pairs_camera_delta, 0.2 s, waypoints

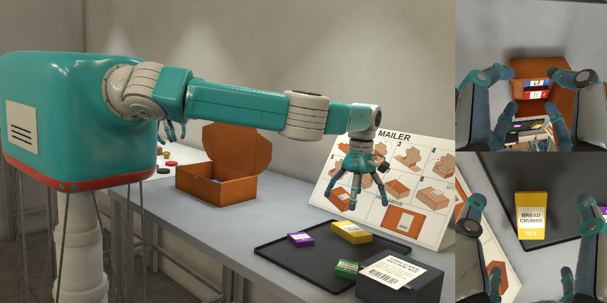R 336 122 1071, -3 98 22, -92 -12 37, 126, tips 0 -73 123, 73 0 123, 0 73 123, -73 0 123. L -202 -47 1496, 29 95 5, 4 -7 100, 56, tips 0 35 123, 35 0 123, 0 -35 123, -35 0 123. Base. Camera 448, 4 -98 -21

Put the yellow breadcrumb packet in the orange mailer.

R: position x=+2 y=+55 z=+7 grip=-26 thumb thumb_x=+0 thumb_y=+16 thumb_z=-1 index index_x=-19 index_y=+0 index_z=+0 middle middle_x=+0 middle_y=-19 middle_z=+0 ring ring_x=+18 ring_y=+0 ring_z=+0 | L: position x=+0 y=+0 z=+0 rotation rx=+0.3 ry=-0.2 rz=+0.0 grip=+1 thumb thumb_x=+0 thumb_y=+0 thumb_z=+1 index index_x=+1 index_y=+0 index_z=+0 middle middle_x=+0 middle_y=+0 middle_z=+0 ring ring_x=+0 ring_y=+0 ring_z=+0 | base forward=+0 left=+0 turn_left=+0.0
